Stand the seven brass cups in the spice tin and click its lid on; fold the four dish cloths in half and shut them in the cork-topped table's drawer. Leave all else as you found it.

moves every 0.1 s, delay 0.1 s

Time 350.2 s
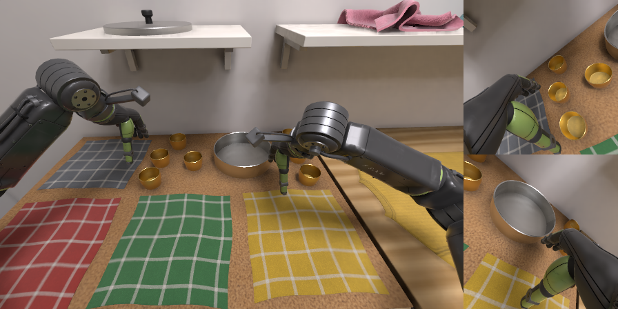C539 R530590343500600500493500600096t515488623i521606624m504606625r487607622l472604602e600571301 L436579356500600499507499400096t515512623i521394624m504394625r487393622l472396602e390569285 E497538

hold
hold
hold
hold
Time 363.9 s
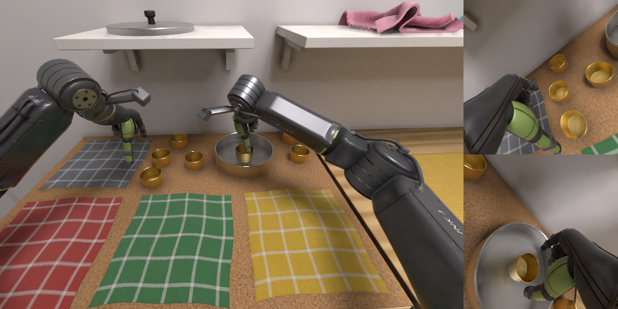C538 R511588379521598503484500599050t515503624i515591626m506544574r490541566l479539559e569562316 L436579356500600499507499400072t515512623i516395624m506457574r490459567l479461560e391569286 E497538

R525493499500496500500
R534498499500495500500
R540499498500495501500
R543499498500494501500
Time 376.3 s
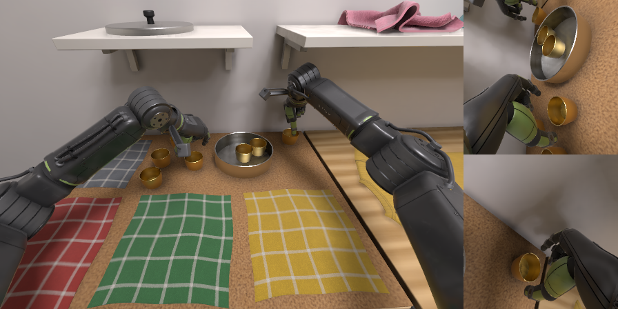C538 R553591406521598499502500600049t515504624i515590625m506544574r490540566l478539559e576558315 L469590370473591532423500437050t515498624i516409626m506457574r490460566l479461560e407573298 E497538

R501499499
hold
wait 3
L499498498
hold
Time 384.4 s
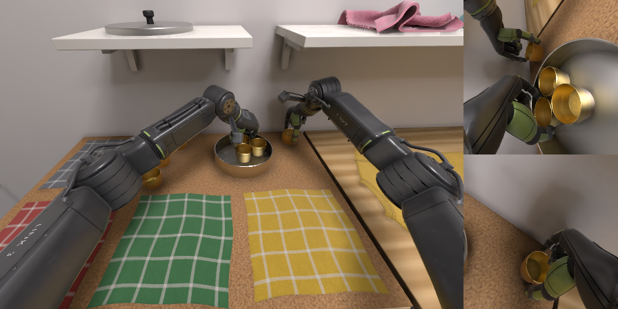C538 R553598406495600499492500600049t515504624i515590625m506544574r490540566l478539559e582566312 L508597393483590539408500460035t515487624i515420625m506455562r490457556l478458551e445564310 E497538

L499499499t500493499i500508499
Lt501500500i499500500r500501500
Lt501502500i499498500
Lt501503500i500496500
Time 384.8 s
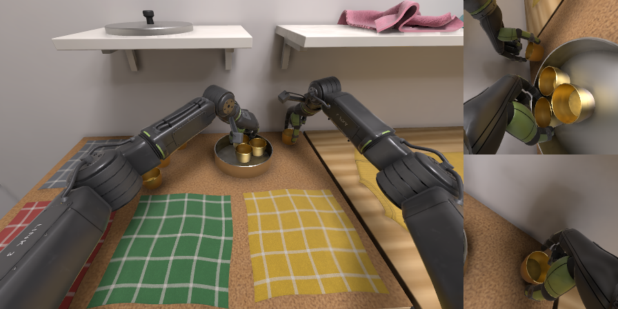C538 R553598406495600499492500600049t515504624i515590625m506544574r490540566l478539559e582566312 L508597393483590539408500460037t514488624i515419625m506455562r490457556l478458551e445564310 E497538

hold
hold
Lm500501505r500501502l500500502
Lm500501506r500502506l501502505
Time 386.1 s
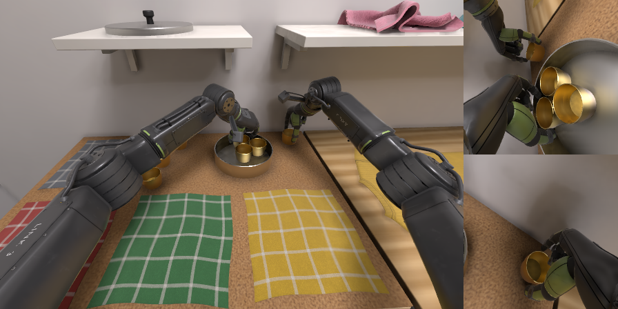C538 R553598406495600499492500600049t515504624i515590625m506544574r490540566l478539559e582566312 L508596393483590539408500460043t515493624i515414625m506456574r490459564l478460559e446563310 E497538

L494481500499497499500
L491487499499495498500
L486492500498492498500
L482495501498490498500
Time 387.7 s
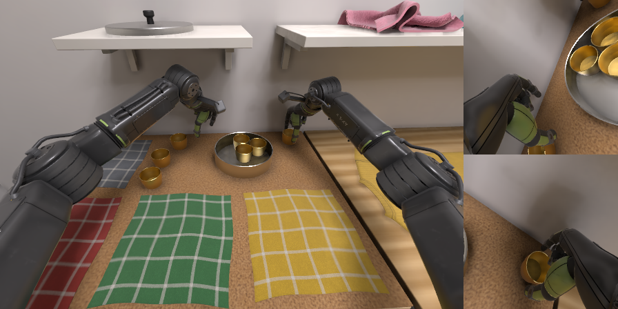C538 R553598406495600499492500600049t515504624i515590625m506544574r490540566l478539559e582566312 L473588395481597511457501410045t515494624i515412625m506456574r490460566l479461560e428558308 E497538

L470501502498489497500
L467503502498491498500
L467505501499495499500
L471505501e485501496
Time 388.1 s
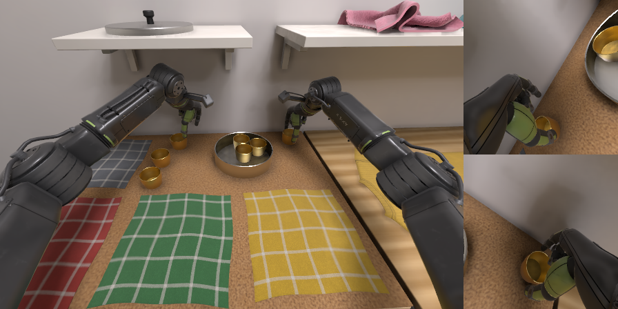C538 R553598406495600499492500600049t515504624i515590625m506544574r490540566l478539559e582566312 L462589396483598506470500405045t515494624i515412625m506456574r490460566l479461560e425559307 E497538

L478504501
L484502500
L491501499
L496500499
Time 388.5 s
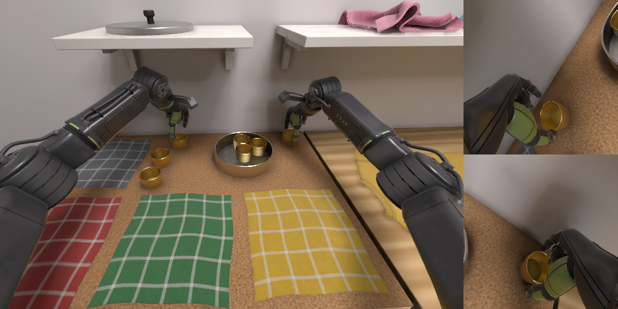C538 R553598406495600499492500600049t515504624i515590625m506544574r490540566l478539559e583566312 L452591397483598505471500404045t515494624i515412625m506456574r490460566l479461560e419559305 E497538

hold
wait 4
L501499499
hold
hold
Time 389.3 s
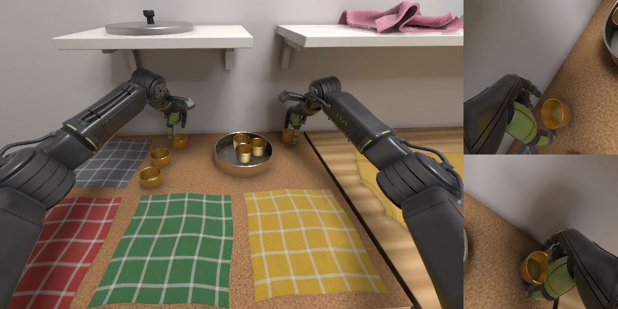C538 R553598406495600499492500600049t515504624i515590625m506544574r490540566l478539559e583566312 L451592397483598505471500404045t515494624i515412625m506456574r490460566l479461560e419560305 E497538

hold
L500502499
L500507499
L501511498500499500500
L500512498
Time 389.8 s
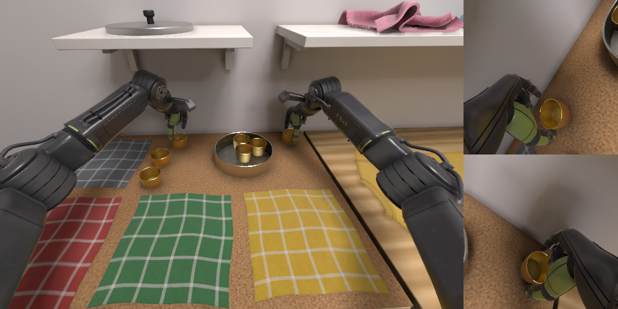C538 R553598406495600499492500600049t515504624i515590625m506544574r490540566l478539559e582566312 L451594397483598505471500404045t515494624i515412625m506456574r490460566l479461560e419561305 E497538

L500510499
L500507499500500499500
L500503499
hold
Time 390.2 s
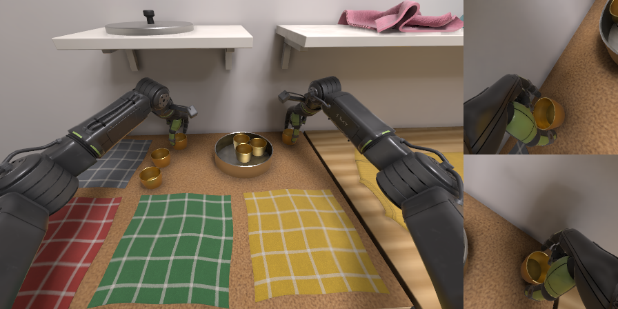C538 R553598406495600499492500600049t515504624i515590625m506544574r490540566l478539559e582566312 L452598397484599505472500404045t515494624i515412625m506456574r490460566l479461560e418563305 E497538

hold
Lt500494500i500505500
hold
Lt500494500i500505500
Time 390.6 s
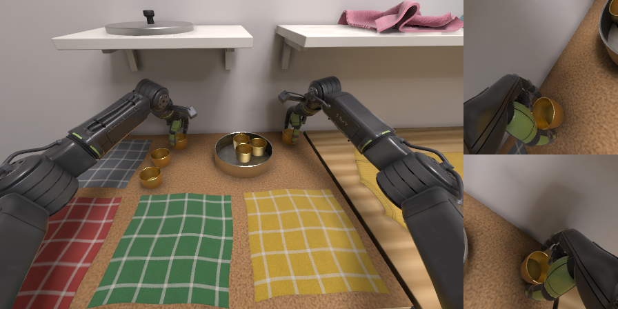C538 R553598406495600499492500600049t515504624i515590625m506544574r490540566l478539559e582566312 L452598397484599505472500404039t515490624i515416625m506456574r490460566l479461560e418563305 E497538

Lt500495500i500505500
Li500505500
Lt500500501i500501500
Lt500495500i500506500m500500499r500500499l500500499
Lt501488499i501511499m500500497r500500497l500500497
Lt501485498i501514498
Lm500500497r500500497l501500497
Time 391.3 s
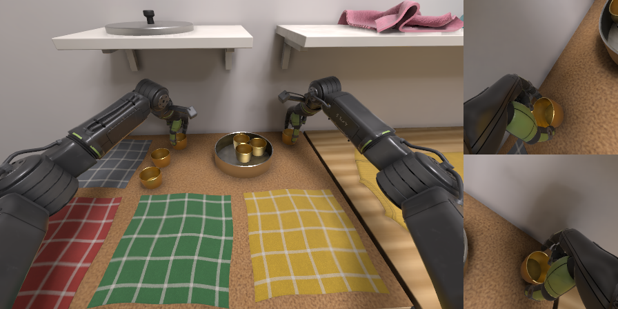C538 R553598406495600499492500600049t515504624i515590625m506544574r490540566l478539559e583566312 L451598397484599505472500404034t515487624i515419625m506456572r490460564l479461558e418563305 E497538

Lt500484498i501515498m500500497r500500497l501499497
Lm500500497
Lm500500497r500500497l500500498
L500498498t501485498m500500497r500500497l500500498
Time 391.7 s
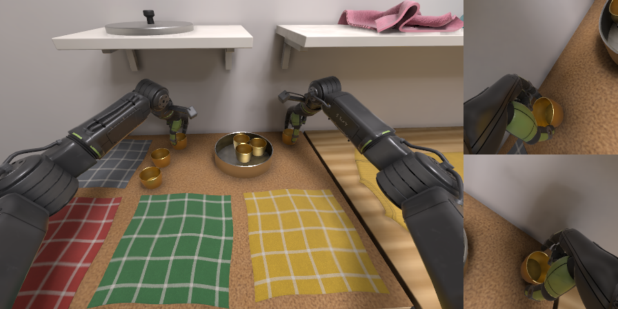C538 R553598406495600499492500600049t515504624i515590625m506544574r490540566l478539559e583566312 L452598397484599505472500404033t515487624i515420625m506456569r491460561l479460555e418563305 E497538

L500493498
L500486499m500500497r499499498l500499498
L500478499
L501473498
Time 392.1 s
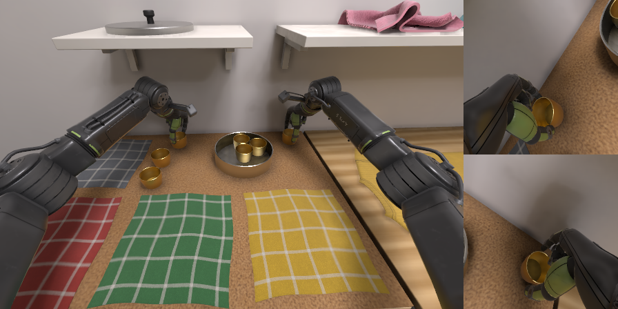C538 R553598406495600499492500600049t515504624i515590625m506544574r490540566l478539559e583566312 L452595397484599505472500404033t515487624i515420625m506456565r490459558l479460552e419561305 E497538

L506473494m500499498r500499499l500499499
L512476490500499500500
L521484484500498500500
L530491480500498500500t501485498i502515498r500499499l500499499
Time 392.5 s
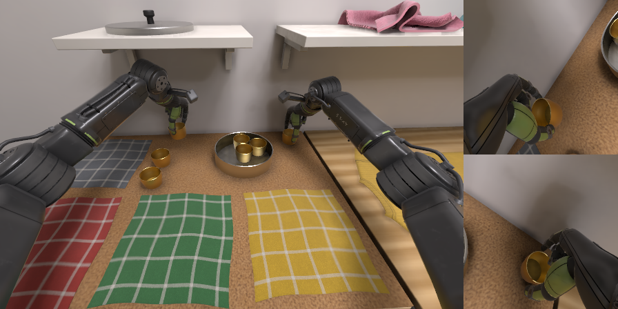C538 R553598406495600499492500600049t515504624i515590625m506544574r490540566l478539559e583566312 L455585394484599505473500404033t515486624i515421625m506455563r490458557l478459551e420557305 E497538

L535497477500498500500e506498502
L539499476500497500500e511497504
L542499481500496500500e520498506
L544497489500497500500e531495509
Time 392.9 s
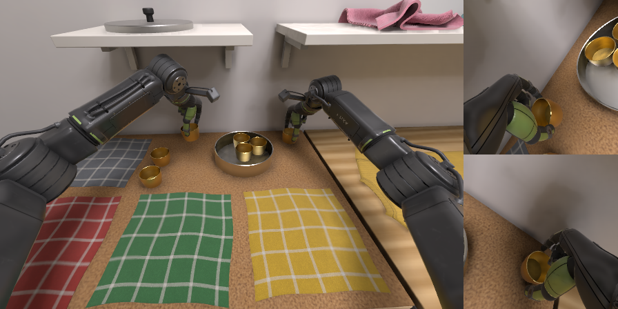C538 R553597406495600499492500600049t515504624i515590625m506544574r490540566l478539559e582565312 L469583386483599504476500403033t515486624i516421625m506455563r490458556l478458551e421555306 E497538

L544500497499497500500e538495508
L541500502500496500500e540496506
L536500503500497500500e538495504
L528501502500498500500
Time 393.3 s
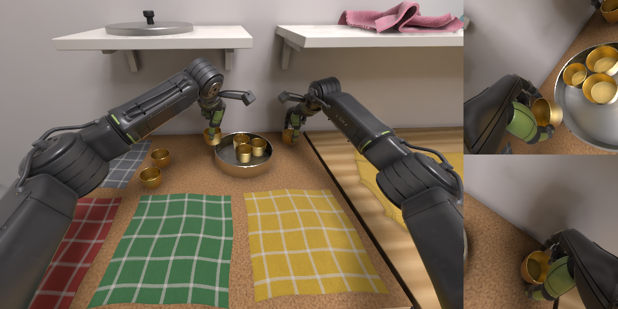C538 R553599406495600499492500600049t515504624i515590625m506544574r490540566l478539559e582566312 L489584385483598503482500402033t515486624i516421625m506455563r490458556l478458551e439554309 E497538

L518509501
L508515500501499500500
L501515500
L499511499
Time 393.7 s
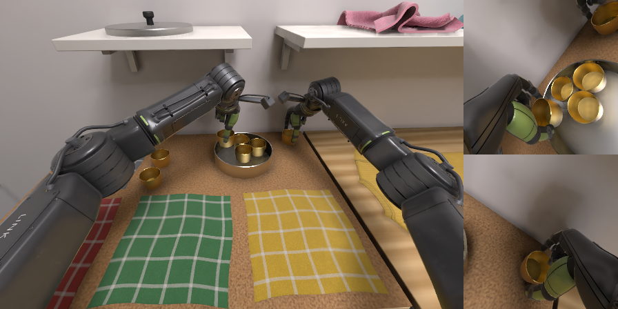C538 R553599406495600499492500600049t515504624i515590625m506544574r490540566l478539559e582566312 L496589386482598503484500401033t515486624i516421625m506455563r490458556l478458551e444556310 E497538

L499505499
hold
hold
hold
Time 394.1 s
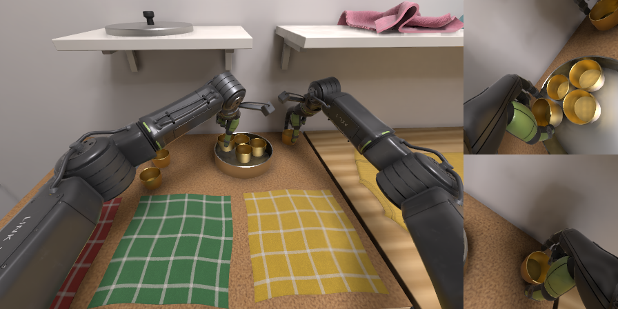C538 R553599406495600499492500600049t515504624i515590625m506544574r490540566l478539559e582566312 L496591386483598503484500401033t515486624i516421625m506455563r490458556l478458551e444557310 E497538

hold
hold
L498499499
hold
L498499499
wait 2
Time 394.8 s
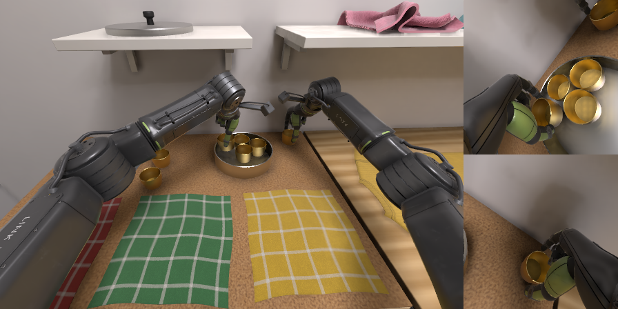C538 R553599406495600499492500600049t515504624i515590625m506544574r490540566l478539559e582566312 L496591386483598503484500401033t515486624i516421625m506455563r490458556l478458551e444557310 E497538

hold
L499499498500499500500
L500500498500497500500
L500501498500497500500t502485498i500515498r500499500
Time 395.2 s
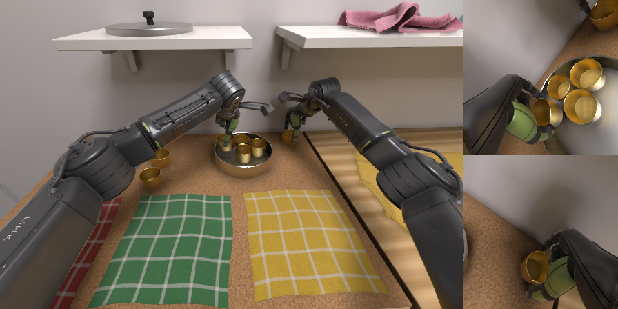C538 R553599406495600499492500600049t515504624i515590625m506544574r490540566l478539559e582566312 L496592386483598503485500401033t515486624i516421625m506455563r490458556l478458551e444558310 E497538

L500501498500497499500
L500501498500496499500
L501501498500496500500
L501502498500497500500
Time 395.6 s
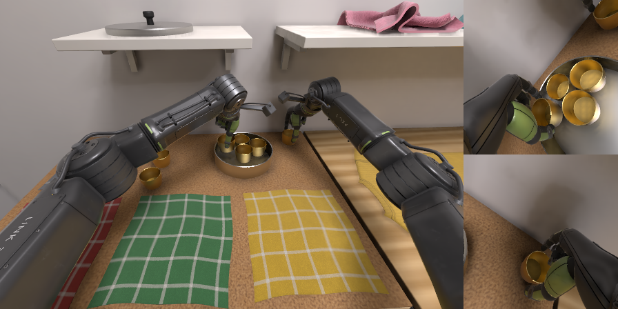C538 R553599406495600499492500600049t515504624i515590625m506544574r490540566l478539559e582566312 L496592385483599502490500401033t516486624i515421625m506455563r490457556l478458551e445558310 E497538

L500503498500497500500
L499506498
L499508498
L499507499
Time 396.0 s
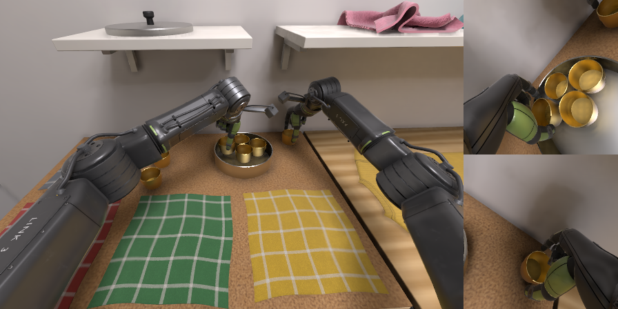C538 R553599406495600499492500600049t515504624i515590625m506544574r490540566l478539559e582566312 L497595385483599501494500400033t516486624i514421625m506455563r490457556l478458551e446559310 E497538

L499506499
hold
hold
L499499499t500485498
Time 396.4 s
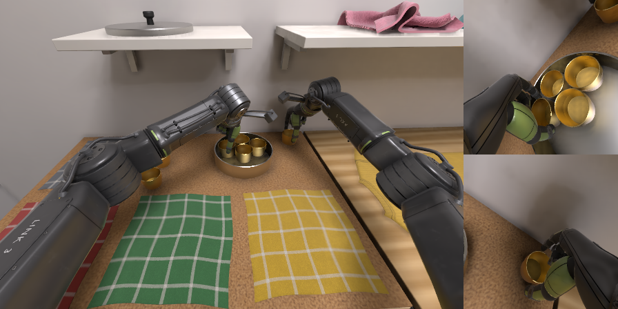C538 R553599406495600499492500600049t515504624i515590625m506544574r490540566l478539559e582566312 L497598385483599501494500400033t516486624i514421625m506455563r490457556l478458551e446561310 E497538

hold
hold
hold
Lt500492499i501508499
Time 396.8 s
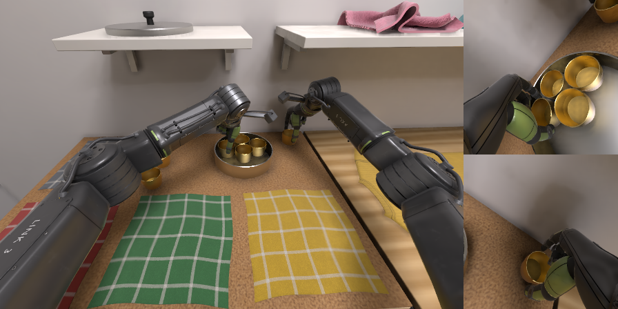C538 R553599406495600499492500600049t515504624i515590625m506544574r490540566l478539559e582566312 L497598385483599501494500400033t516486624i514421625m506455563r490457556l478458551e446561310 E497538

Lt501500500i500501500
Lt500502500i500498500
Lt500504500i500496500
Lt500504500i500496500
hold
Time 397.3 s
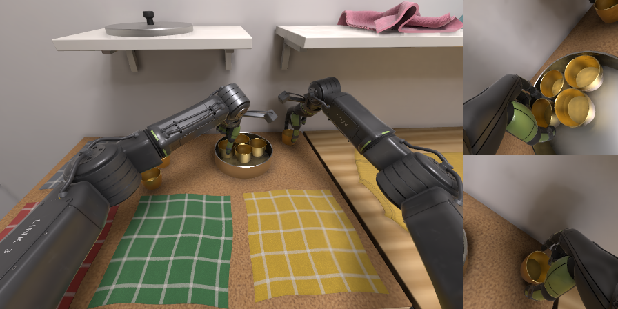C538 R553599406495600499492500600049t515504624i515590625m506544574r490540566l478539559e582566312 L497598385483599501494500400037t516489624i514417625m506455563r490457556l478458551e446561310 E497538

Lt499502500m500501505r500500503l500501501
Lm500500506r500502506l501502505
Lm500500506r500501504l500502504
Lm500500506r500502505l501502506
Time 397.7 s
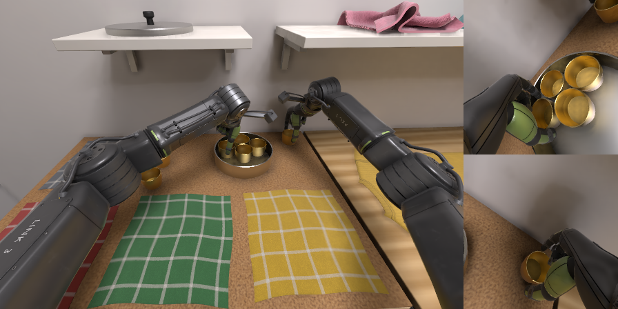C538 R553599406495600499492500600049t515504624i515590625m506544574r490540566l478539559e582566312 L497598385483599501494500400041t515492624i514416625m506456569r490458561l478460554e446561310 E497538

Li501500500m500501505r500501504
Lr500502503l501500504
Lm500500502r500500502l500500502
L499496499t500502500i500497500r500500502
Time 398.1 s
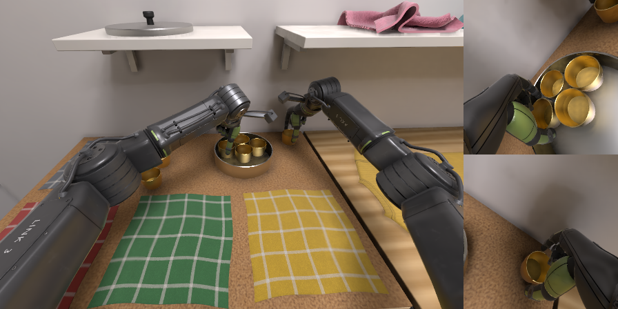C538 R553599406495600499492500600049t515504624i515590625m506544574r490540566l478539559e582566312 L497598385483599501494500400040t515492624i515416625m506457574r490460565l479461559e446561310 E497538

L499490499
L499484498t500502500
L498481498
L495482498500503500500
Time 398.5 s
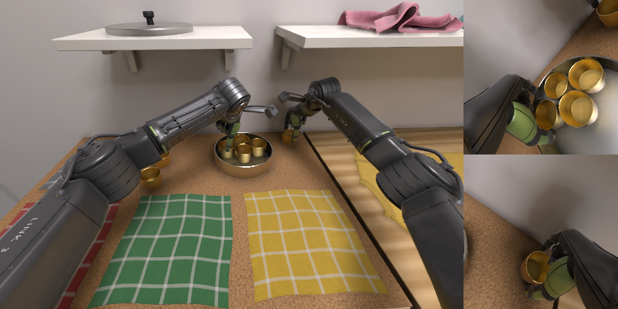C538 R553599406495600499492500600049t515504624i515590625m506544574r490540566l478539559e582566312 L496592385483599501494500400044t515494624i515413625m506456574r490460566l479461559e446558310 E497538

L492486497500505500500
L488492496500507499500
L485496496500509499500e478501499
L482498496499512499500e473502497
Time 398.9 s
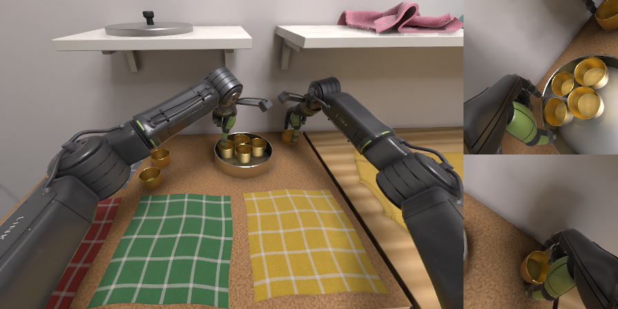C538 R553598406495600499492500600049t515504624i515590625m506544574r490540566l478539559e582566312 L493589384484599502486500401044t515494624i515413625m506456574r490460566l479461559e442557310 E497538

L479498494499514499500
L477498494499515498500
L476500494499516499500
L476499494499516499500
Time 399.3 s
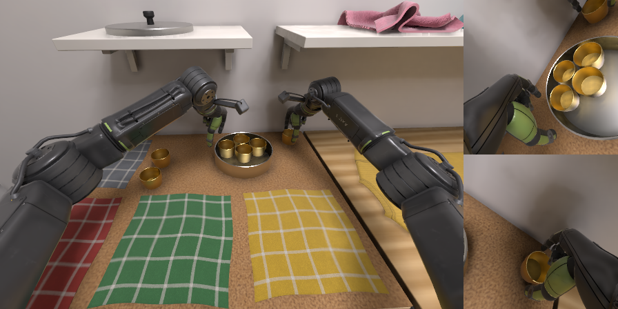C538 R553598406495600499492500600049t515504624i515590625m506544574r490540566l478539559e582566312 L483588382486599505462499407044t515494624i515413625m506456574r490460566l479461559e426559307 E497538

L476499494499516498500
L476499494499516498500
L476499495499517499500
L477499494499516499500
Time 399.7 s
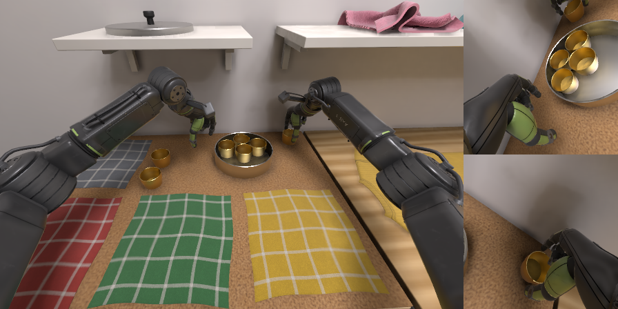C538 R553598406495600499492500600049t515504624i515590625m506544574r490540566l478539559e583566312 L474588380489599507441499419044t515494624i515413625m506456574r490460566l479461559e416562304 E497538

L477499494499516499500
L476499494499516499500
L476499495499516499500
L476500495499515499500
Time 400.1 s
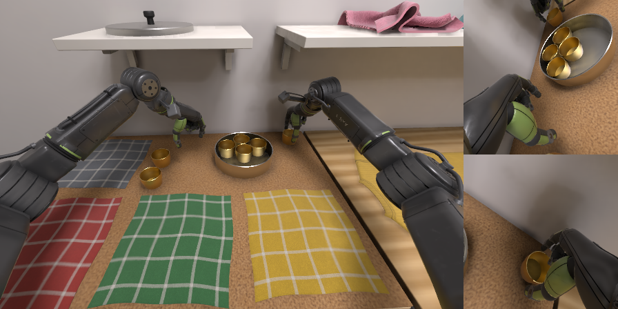C538 R553598406495600499492500600049t515504624i515590625m506544574r490540566l478539559e583566312 L464588378493599507424500435044t515494624i515413625m506456574r490460566l479461559e410564301 E497538

L475501494499514499500
L473502493499512499500
L470504493499509500500e487501492
L470505493500506500500e485501491
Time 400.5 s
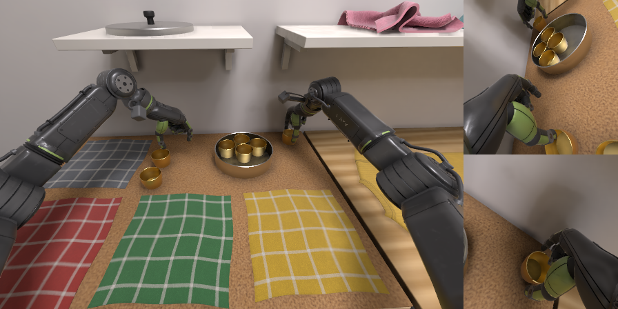C538 R553598406495600499492500600049t515504624i515590625m506544574r490540566l478539559e583566312 L452590375496600507414500450044t515494624i515413625m506456574r490460566l479461559e405566298 E497538

L472506493
L478505494
L485503496
L492502498
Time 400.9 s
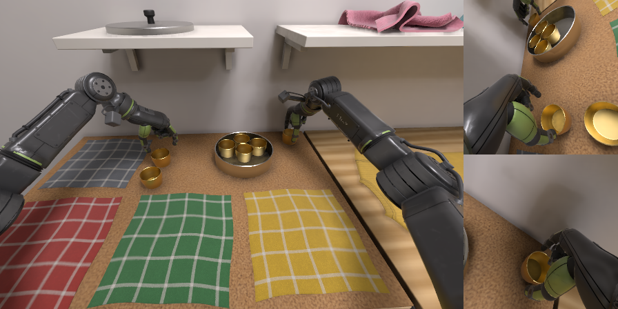C538 R553598406495600499492500600049t515504624i515590625m506544574r490540566l478539559e583566312 L444591373496600508412500452044t515494624i515413625m506456574r490460566l479461559e400566294 E497538

hold
L500499499
R500499499
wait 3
L502499499
hold
